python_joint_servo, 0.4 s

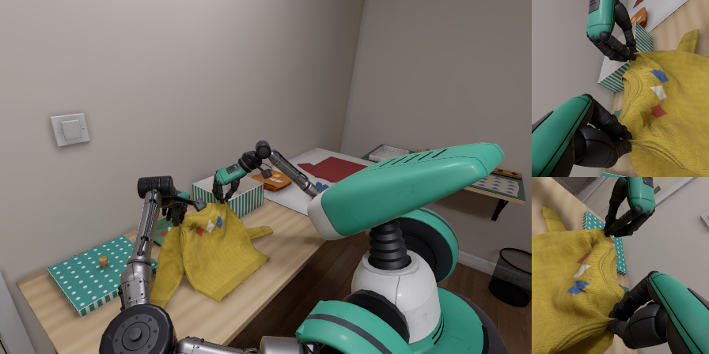R joints 91 27 -37 82 69 -83 -27, 679 -100 176, 27 0 -96, 46 88 13, 0, tips 16 38 124, 21 51 126, 5 50 126, -12 47 122, -27 49 110. L joints 114 39 -74 81 95 -63 -24, 679 87 177, 27 -1 -96, -44 89 -13, 0, tips 16 -41 124, 22 -53 127, 5 -50 125, -12 -46 122, -27 -49 110. Torso joints 103. Base. Camera 52 498 648, 55 -73 -41, -79 -61 5
right.servo_j([1.594, 0.474, -0.653, 1.435, 1.209, -1.452, -0.465])
right.gripper.move(0.000)
right.move_thumb(0.016, 0.038, 0.124)
right.move_index(0.021, 0.051, 0.126)
right.move_middle(0.005, 0.050, 0.126)
right.move_ring(-0.012, 0.047, 0.122)
right.move_little(-0.027, 0.049, 0.110)
left.servo_j([1.989, 0.672, -1.296, 1.420, 1.656, -1.096, -0.416])
left.gripper.move(0.000)
left.move_thumb(0.016, -0.041, 0.124)
left.move_index(0.022, -0.053, 0.127)
left.move_middle(0.005, -0.050, 0.125)
left.move_ring(-0.012, -0.046, 0.122)
left.move_little(-0.027, -0.049, 0.110)
torso.move(0.103)
base.move(0.000, 0.000, 0.000)

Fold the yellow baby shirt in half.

right.servo_j([1.671, 0.487, -0.643, 1.486, 1.200, -1.433, -0.458])
right.move_thumb(0.022, 0.081, 0.099)
right.move_index(0.017, 0.024, 0.111)
right.move_middle(0.005, 0.036, 0.118)
right.move_little(-0.027, 0.050, 0.110)
left.servo_j([2.077, 0.713, -1.284, 1.487, 1.619, -1.070, -0.392])
left.move_thumb(0.022, -0.084, 0.098)
left.move_index(0.018, -0.024, 0.112)
left.move_middle(0.005, -0.037, 0.118)
left.move_little(-0.027, -0.050, 0.110)
